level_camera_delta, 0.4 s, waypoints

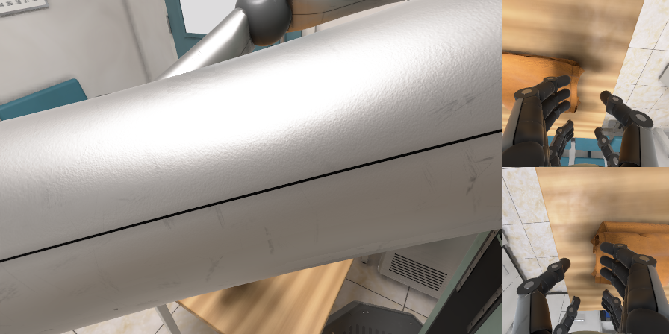R -196 524 411, 4 100 -3, 55 1 83, 45, tips 0 -33 145, 23 31 146, 0 30 147, -23 31 147. L -105 526 356, -12 99 8, -56 0 -83, 46, tips 0 32 145, 23 -31 146, 0 -31 147, -23 -31 146. Base. Camera 618, -5 61 79, 100 8 0

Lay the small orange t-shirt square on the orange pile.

R588482631500500500501t500500500i500500500m500500500r500500500 L599481624497500495499t500500500i500500500m500500500r500500500 B500500500
